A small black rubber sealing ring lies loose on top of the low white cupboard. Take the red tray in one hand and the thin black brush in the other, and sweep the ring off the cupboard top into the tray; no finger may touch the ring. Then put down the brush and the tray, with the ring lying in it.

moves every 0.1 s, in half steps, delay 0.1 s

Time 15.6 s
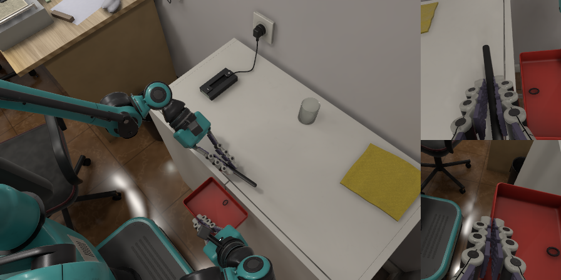C560 R473691297449564557575500566001e455573246 L493677332564558449438500422009e390573326

R538422514502504500500 L460506593503500505500
R575446527502506500500 L465516584
R604472538502510500500 L472528569
R623492543502510500500 L481538546502500502500
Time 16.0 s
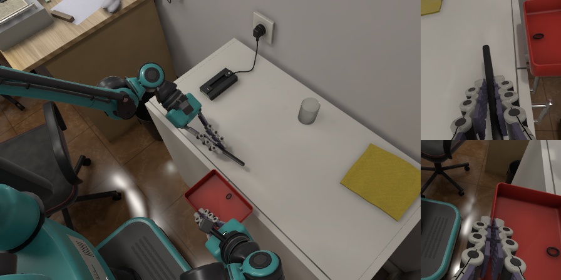C560 R478679298450564558576500565001e446567244 L487679347562560450438499422009e388575333

R629500545500512498500 L488540527
R629502545500512498500 L492532511
R625502543500512498500 L495524505
R613510539502510498500 L495516503
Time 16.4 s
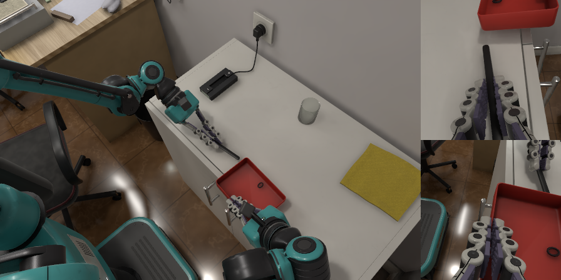C560 R499678306453564561579501561001e455573246 L484686353562561450438499422009e391579338

R596520533502508498500 L498514502
R563528524 L498508500
R536532514500504498500
R513528506
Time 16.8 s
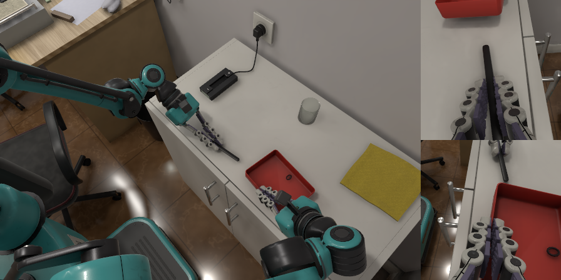C560 R517681312455564563582500558001e465582249 L484689354562561450438499422009e392580339

R502522502
R498512500
hold
hold
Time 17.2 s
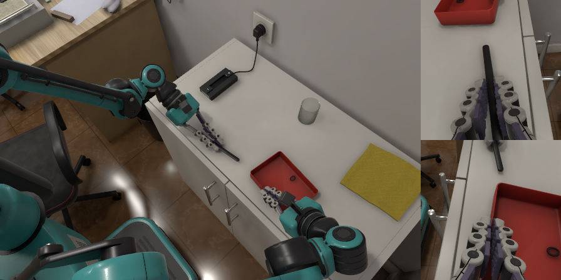C560 R519686313456564563582500557001e468585250 L484689354562561451438499422009e392580339

R498498500
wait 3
R498496500500500500522 L498498500500500500526
hold
hold
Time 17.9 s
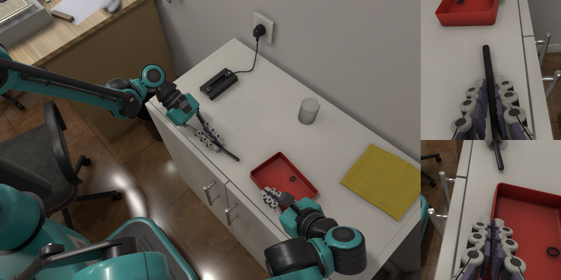C560 R519686312457564563582500557001e468585250 L484689354562561451438499422009e392580339

hold
L498496500
hold
R498494500 L498492500
R501474496 L493472503
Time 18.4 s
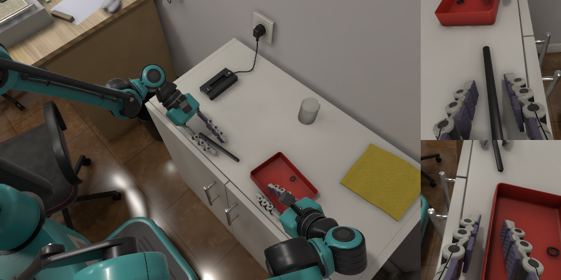C560 R519686312456564563582500557028e468585250 L484689354562561451438499422036e392580339

R505448491500500500529 L489448508500500498527
R514416474 L473418520
R525398457500500500540 L457400530500500498540
R537392443500500500540 L443392542500500500540
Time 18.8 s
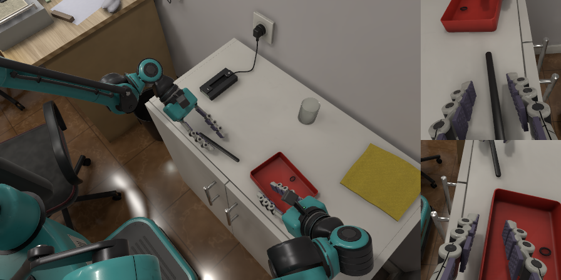C560 R520680311456564563582500557041e465582249 L483682355562561451438500422051e388577337

R540398437500500500540 L438398547500500500540
R537416445500500500534 L445416542
R527438457 L459438532
R516462474 L475462519
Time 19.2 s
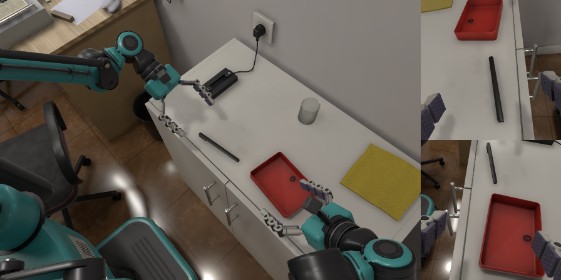C560 R526663301456564563582500557114e461577243 L473666362562562451438500422116e377569332

hold
hold
hold
hold
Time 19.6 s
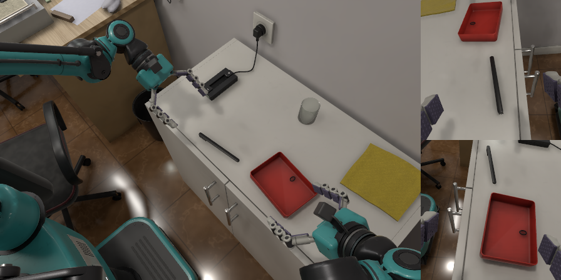C560 R529659298456564563582500557116e461577242 L471661365562561451438500422116e374567331

hold
hold
hold
hold
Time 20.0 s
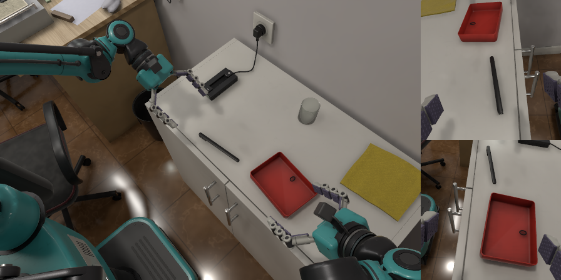C560 R529659298456564563582500557116e461577242 L471661365562561451438500422116e374567331

hold
hold
hold
hold
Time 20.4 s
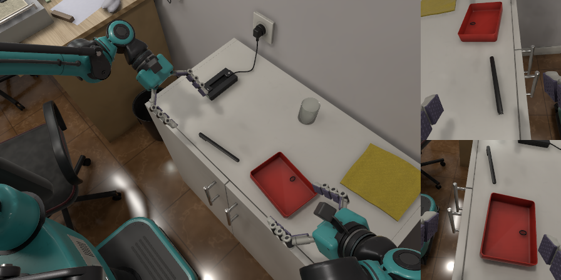C560 R529659298456564563582500557116e461577242 L471661365562561451438500422116e374567331

done
